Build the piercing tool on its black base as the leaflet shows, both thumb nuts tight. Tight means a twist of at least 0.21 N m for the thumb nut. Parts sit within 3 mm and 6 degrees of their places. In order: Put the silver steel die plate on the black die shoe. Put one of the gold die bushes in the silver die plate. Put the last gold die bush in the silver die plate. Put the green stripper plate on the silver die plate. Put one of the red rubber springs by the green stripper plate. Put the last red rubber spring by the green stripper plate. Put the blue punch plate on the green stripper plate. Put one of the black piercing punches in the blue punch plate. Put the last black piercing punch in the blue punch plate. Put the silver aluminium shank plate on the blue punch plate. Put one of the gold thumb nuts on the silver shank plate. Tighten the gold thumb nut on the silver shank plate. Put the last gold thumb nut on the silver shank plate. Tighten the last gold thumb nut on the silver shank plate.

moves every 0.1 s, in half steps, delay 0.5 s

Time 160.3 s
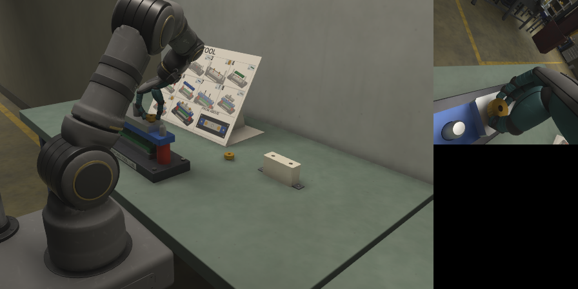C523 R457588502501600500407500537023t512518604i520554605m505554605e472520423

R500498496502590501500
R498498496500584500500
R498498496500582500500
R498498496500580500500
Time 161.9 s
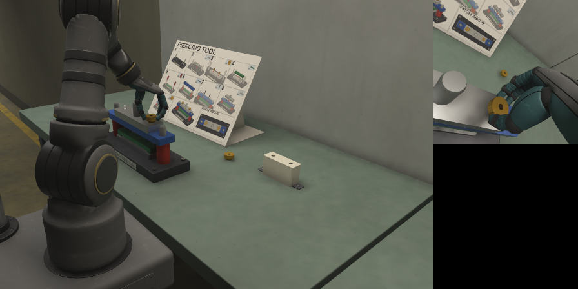C523 R458588501499600501598501521023t513521604i520556606m504556605e452513419

R498498499498542499500
hold
hold
hold
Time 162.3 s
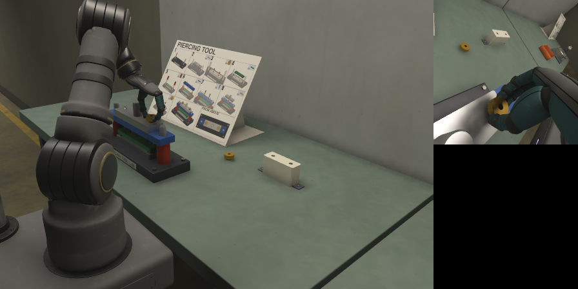C523 R458588501500600501585501447023t513520604i520556606m505555605e452523436

Rt500510498i499491498m500493498
R500498500500494500500t500504499i499496499m500497499
R500498500500458500500t500499500i500501500m500501500
R500498500500416500500t500499500m500501500
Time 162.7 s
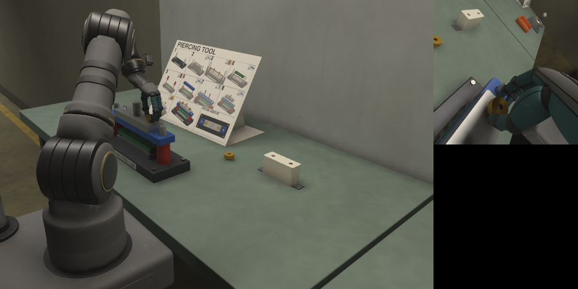C523 R458588501500600500568500427023t514520604i520556606m505555605e452529442

R500498500500382500500t500498500i500502500m500502500
R501498498500366500500t500498500i500502500m500502500
R501498498500362500500t500496500i500503500m500503500
R501498498498362499500t500498500m500503500
R499498497498364499500
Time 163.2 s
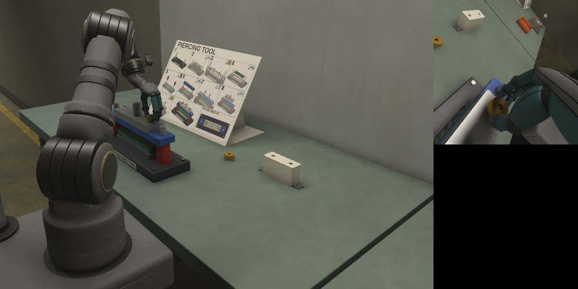C523 R458588501500600500571500430025t514520604i520557606m504556606e451529442

R501498498500364500500i500502499m500502499
R501498498500366500500t499500500i500501499m501501499
R502498497502368501500
R501498498502382501500
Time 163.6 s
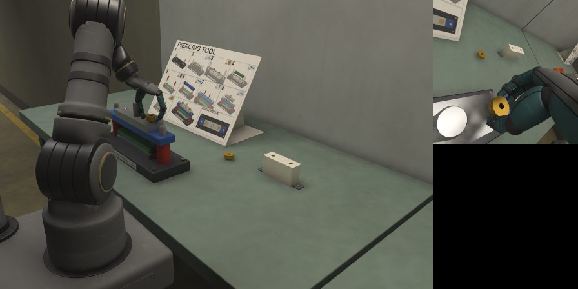C523 R458588501500600500600500491030t514517604i520560606m504559606e451518428

R503496499502398501500
R503496502502412501500
R503496502503418499500
R503498502503420499500
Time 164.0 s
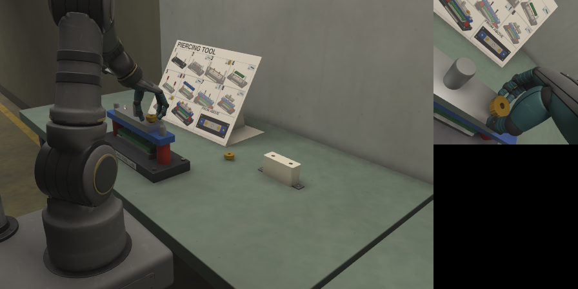C523 R457589501500600499578501562033t514516604i520562605m505562605e451511412

R503498502503418499500
R503498502502412501500
R502498501502396501500
R501496503502380501500
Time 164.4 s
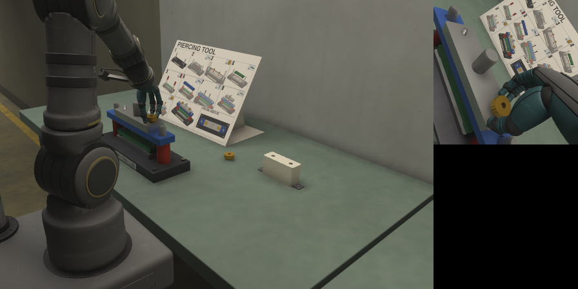C523 R457589501500600499528501596034t513516604i520563605m505563605e450509404

R501496503502368501500
R502498501501362503500e591546577
R503500499499360502500
R504500498499362502500
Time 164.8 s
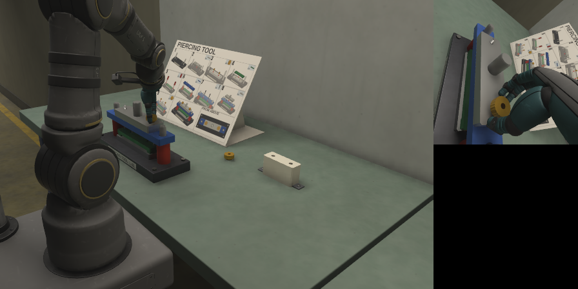C523 R458589501501600499484501599034t513516604i520563605m505562605e453509405

R506500499500362500500
R504500498500364500500
R503502499498364499500
R503502499498376499500
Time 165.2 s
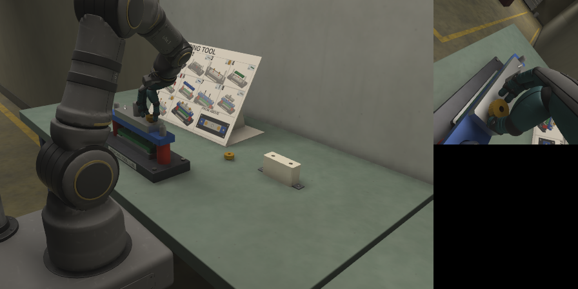C523 R457588501501600500424500566034t513516604i520563605m505562605e464513415

R503502499498414499500
hold
hold
hold
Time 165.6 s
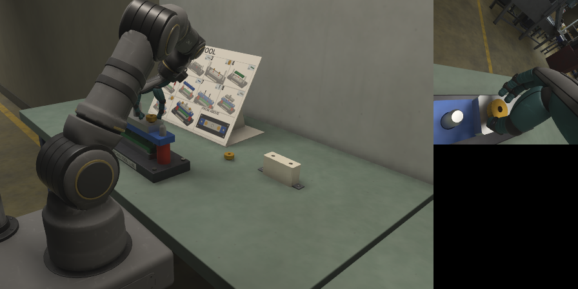C523 R457588501500600501400500494034t513516604i520563605m505562605e474525429

hold
Rt500504500i500497500m500497500
Rt500505500i500496500m500495500
Rt500505500
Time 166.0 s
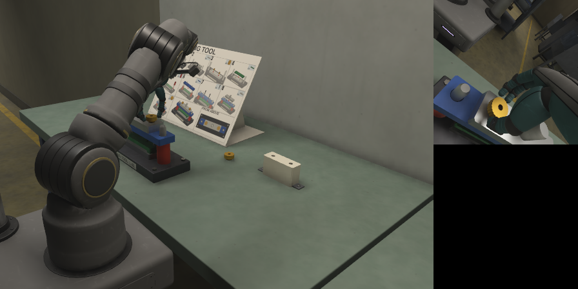C523 R458588501499600500418500443034t513516604i520563605m505562605e474535441

R500498500501500498500t500499500i500496500m500495500
Ri500496500m500495500
Ri500496500m500498500
R501500498498500499500i500496500m500501500
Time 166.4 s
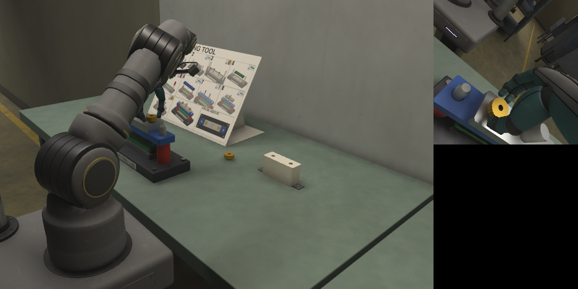C523 R458588501500600500419500441031t513518604i520561605m505561605e473536441

R501500498498506499500t500503499i499500500m500498499
R501500498500542500500t500509499i499498500m500496499
R501498498500584500500t501511498i499497499m500494498
R501498498502616501500i499496499
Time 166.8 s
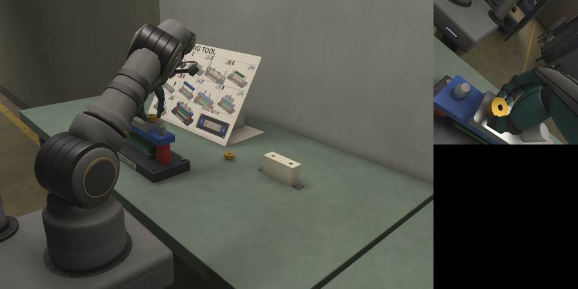C523 R458588501500600500419501441027t513517605i520557605m505556605e473535441

R501498498502632501500t502511498i499495498m500495498
R501498498502636501500t502512498i499495499m500494499
R502498497502638501500t502514497i499494498m499494498
R502498497502638501500
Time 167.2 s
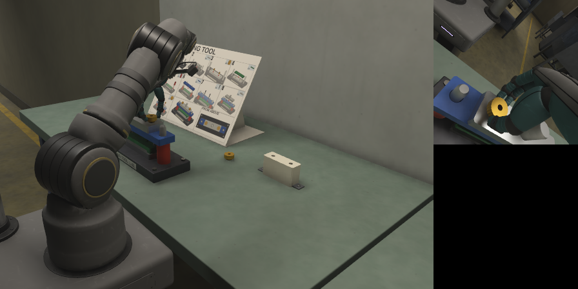C523 R457588502501600500413501450025t512518604i520556605m505555605e473535441

R502498497502638501500t503515497
R502498497502638501500i500495499m500494498
R502498497502634501500t505514497
R500500496500620500500
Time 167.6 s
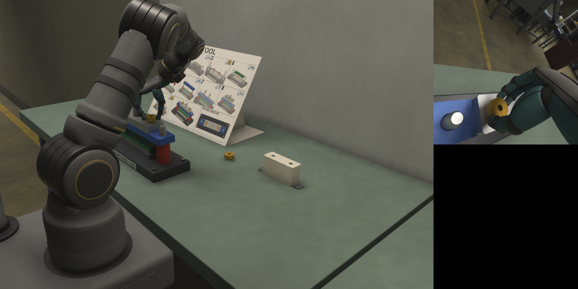C523 R457588502501600500402501519024t511518604i520555605m506554605e474523427

R500500496500604500500
R498500496503590499500i499493498m500492497
R498500496503584499500
R498500496503582499500
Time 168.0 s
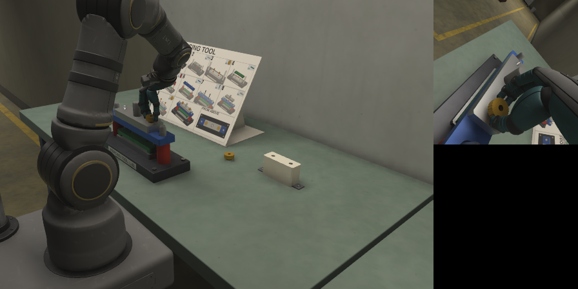C523 R458588502501600500442501582023t511519604i520555605m505555605e463512413

R497500498502582501500
R497500498500590500500
R497498498501606498500
R498498499502622497500
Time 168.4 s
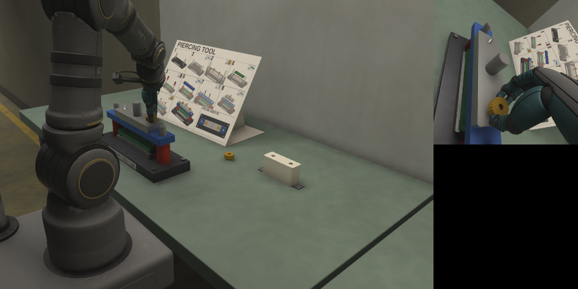C523 R458588502501600499497501600023t512520604i520556605m505556606e453509405

R498498499502634497500
R497498501504638498500
R497498501502638497500
R497498501502638497500
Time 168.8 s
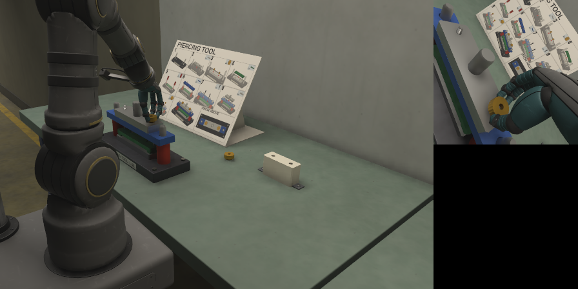C523 R458589501500600499543501590023t512521604i521557605m505556606e450509405

R497498501499636497500
R497500501501636498500
R498500499500636500500t504511498i498491498m499490497
R498498499500618500500
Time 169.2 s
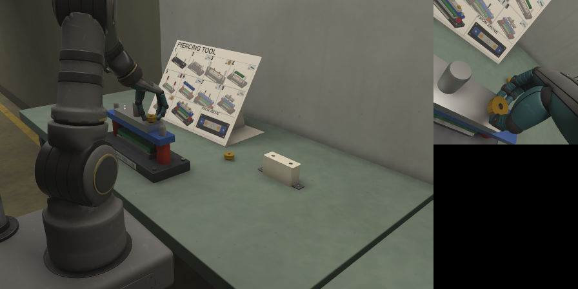C523 R458588501499600500592501539023t512521604i521557605m505556606e452512415

R498498499498578499500
hold
hold
Rt500512497m501492497
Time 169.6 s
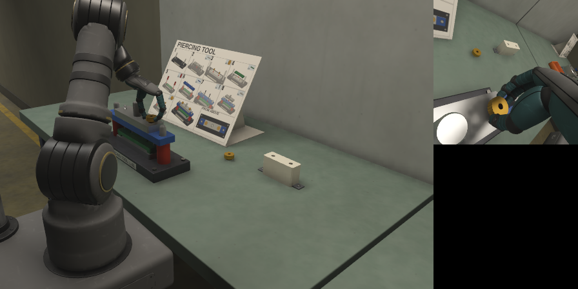C523 R458588501500600500593500465023t512521604i521557605m505556606e451521432

hold
Rt500509498i499493498m500494497
Rt500504499i500497499m499498499
R502498501500496500500t500499500i500501500m499500500
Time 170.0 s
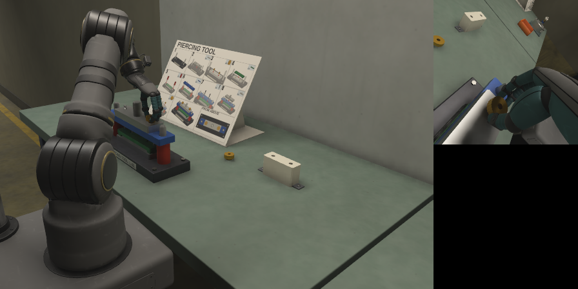C523 R458588501501600500570499429023t515520605i520557606m504555606e451529442

R502500501500462500500t500499500i500501500m500501500
R503500499500420500500t500498500i500502500m500501500
R503498499500386500500t500497500i500502500m500502500
R501498498500370500500t500495500i500504500m500505500
R501496498500366500500t499498500i500503500m500506499
R501498498498364499500m501505499
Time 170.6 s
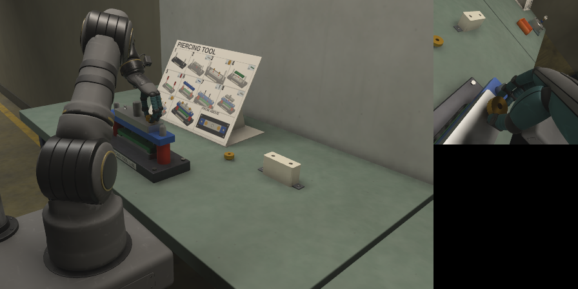C523 R458588501501600500570499429025t514519605i520558606m504556606e451529442

R502498497498364499500m501502500
R502498497497364501500m501500500
R502498497499366502500t499500500
R501498498499368502500m500499500
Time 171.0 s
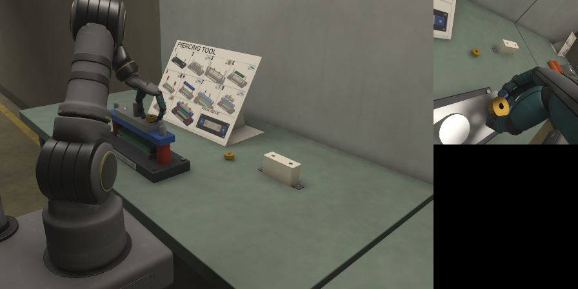C523 R458589502501600500598499481033t514516605i520562606m504560606e451521433

R501498498502382501500
R502498501502398501500
R503496502502410501500
R505496503502416501500
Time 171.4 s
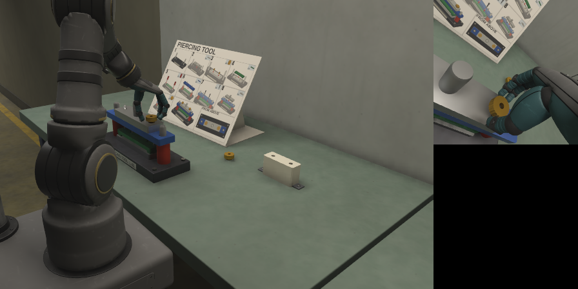C523 R458589501501600499584500554035t514516605i520563606m505563605e451512416

R506496501502418501500
R505498503502418501500
R502498501502412501500
R501498503502396501500
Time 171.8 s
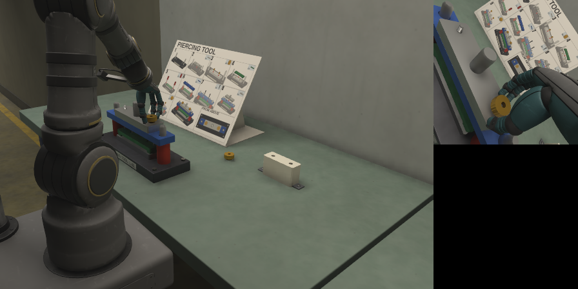C523 R457589501501600499534501594035t513516605i520563606m505563606e450509405

R501496503502380501500
R501498503501368503500
R502498501499364502500e590548576
R503500499499362502500
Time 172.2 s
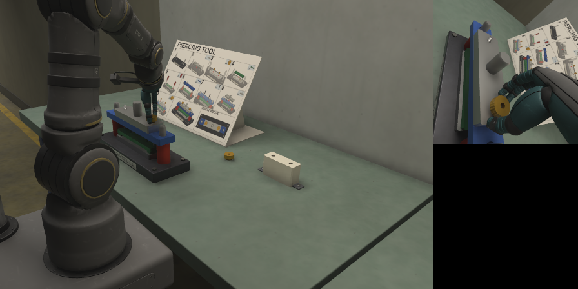C523 R458589501501600499489501599034t513516605i520563606m505563606e452509405

R504500498499362502500
R504500498499364502500
R504500498498364499500
R503500499498364499500
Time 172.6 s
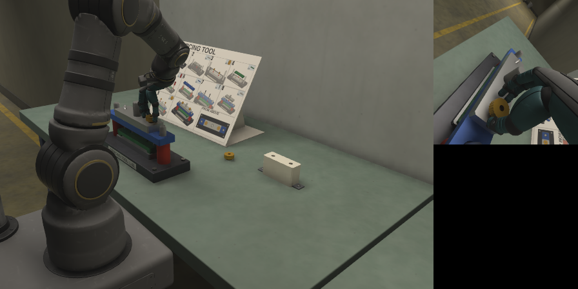C523 R457588501501600500431501572034t513516605i520563606m505563606e460511412

R503500499498378499500
R503502499498416499500
R501502498498456499500
hold
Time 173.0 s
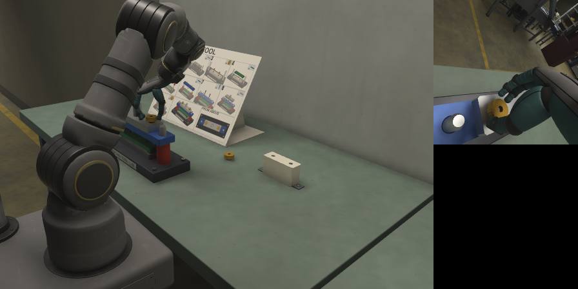C523 R457588501501600500400500504034t513516605i520563606m505563606e473522426

hold
R501498498
Rt500501500i500498500m500498500
Rt500505500i500494500m500494500
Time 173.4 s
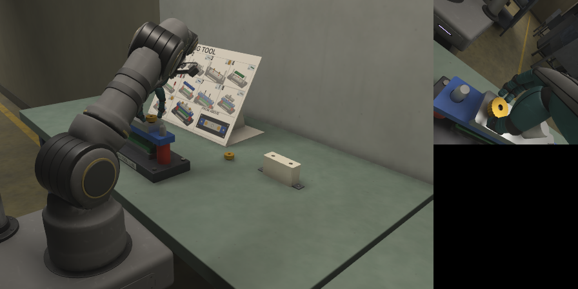C523 R458588501500600500417501445034t513516605i520563606m505563606e474534440

Ri500494500
Rt500505500i500493500m500494500
Rt500499500i500493500m500494500
Rt500501500i500497500m500499500
Rt500508499i499497499m500498499
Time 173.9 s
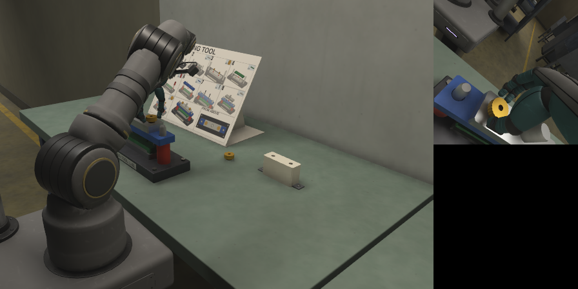C523 R458589501501600500419501442034t513516605i520563606m505562606e473536441

Rt501514497i499496498m500496498
R503498499499502502500t501517496i499494498m500494497
R500498500499530502500i499493498
R500498500502570501500t501516496i499491498m500492497
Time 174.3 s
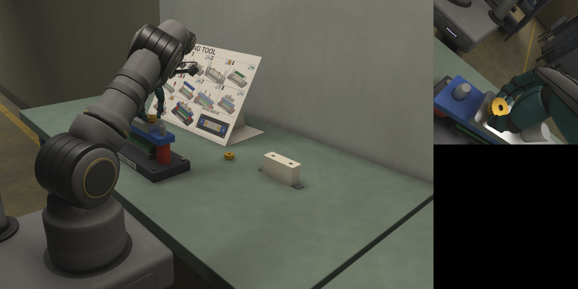C523 R458588501501600500419501442026t513518605i520556606m505556606e473536441

R501498498502608501500
R501498498502628501500
R501498498500636500500
R501498498500636500500
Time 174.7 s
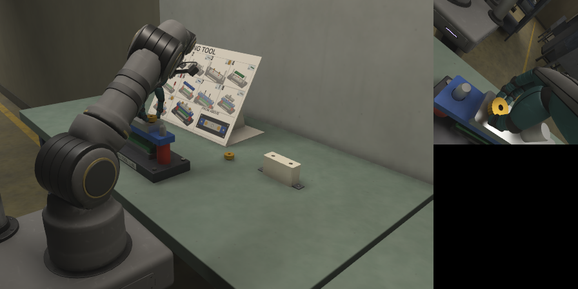C523 R458588501501600500418500442023t513520605i520556606m505556605e473536441

R501498498500636500500
R501498498502636501500
R503498499502636501500t504516496i498493498
R504498498501636498500
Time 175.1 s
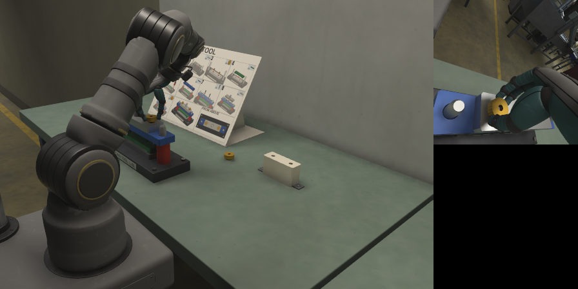C523 R458589501500600500400500495023t512519605i521554606m506555605e475527432

R502498497501624498500
R502498497501608498500
R502498497503594499500
R500498496502586501500
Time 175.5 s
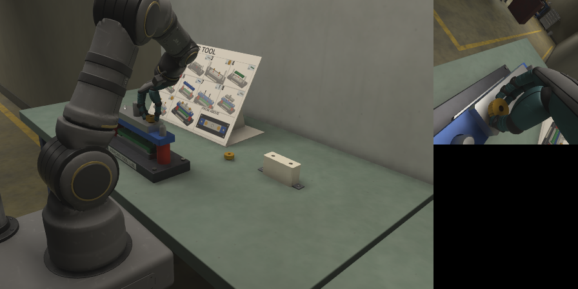C523 R457589502500600499424501565023t511519605i521554606m506556605e467515417

R499498497500582500500
R499500497500580500500
R499500497499586497500t504514497i498490497m499490497
R499498497499602497500
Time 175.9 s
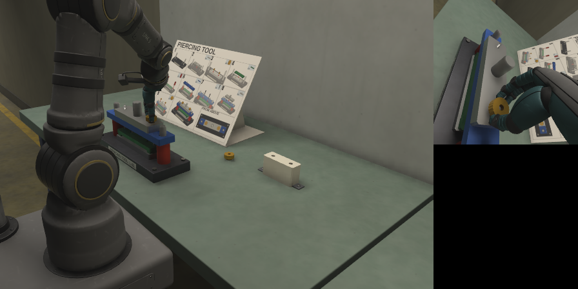C523 R458589501500600499483501599023t512521604i520556606m506557606e455510406

R501498498500618496500
R500498500500630496500
R500498500500636496500
R500498500500638496500
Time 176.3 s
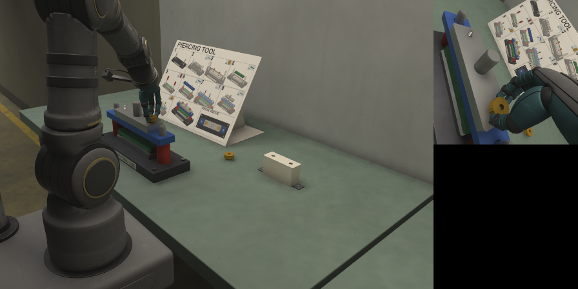C523 R458589501499600499529501596023t512521604i520556606m506557606e451509404

R500498500499638497500
R500498500499636497500
R498498499499636497500t500514496
R498498499498636499500
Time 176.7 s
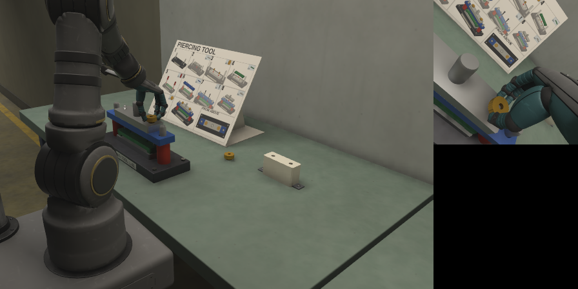C523 R458589501499600499581501559023t515522605i520557606m505557606e451510410

R498498499497624498500
R498498499497584498500
R499498497497544498500
R498498496
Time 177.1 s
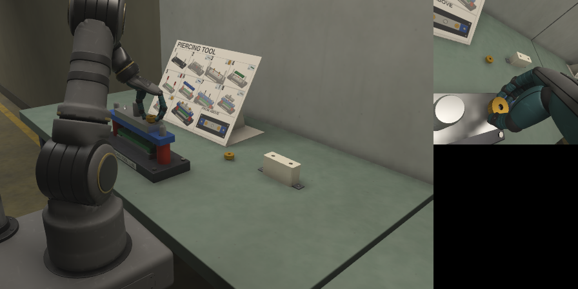C523 R458589501499600501599501486023t514521605i520556606m505556606e452517427

Rt505514496
hold
Rt505513497i499492498m499492497
Rt502506499i500496499m500496499
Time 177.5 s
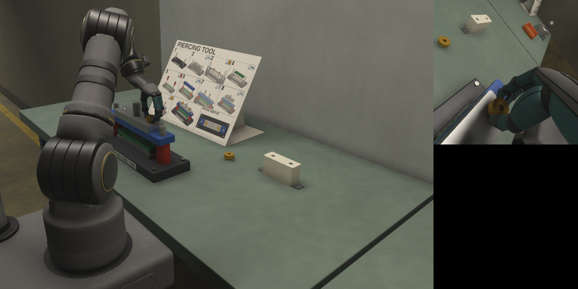C523 R458589502500600500572500431023t511521605i520556606m505557606e451528441

R498500499t499500500i499500500m500501500
R498502499t499499500i499501500
R498504499t499498500i499502500m500502500
R498504499500474500500t500498500i500502500m500502500
